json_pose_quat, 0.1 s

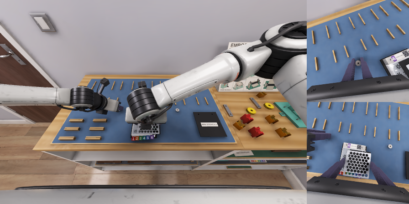R 379 23 929, 34 0 -94, 0 -100 0, 99. L 496 196 884, 49 -13 -86, -25 -97 0, 21. Base. Head 0 50. Camera 147 0 1352, 64 0 -77, 0 -100 0
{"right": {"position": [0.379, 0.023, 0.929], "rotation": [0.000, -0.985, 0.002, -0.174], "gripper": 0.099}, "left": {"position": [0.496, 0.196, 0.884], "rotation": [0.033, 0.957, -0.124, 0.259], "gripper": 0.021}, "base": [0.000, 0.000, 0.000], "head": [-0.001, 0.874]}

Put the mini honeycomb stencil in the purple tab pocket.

{"right": {"position": [0.380, 0.023, 0.928], "rotation": [0.001, -0.985, 0.002, -0.174], "gripper": 0.096}, "left": {"position": [0.496, 0.196, 0.883], "rotation": [0.033, 0.958, -0.124, 0.258], "gripper": 0.037}, "head": [0.002, 0.873]}
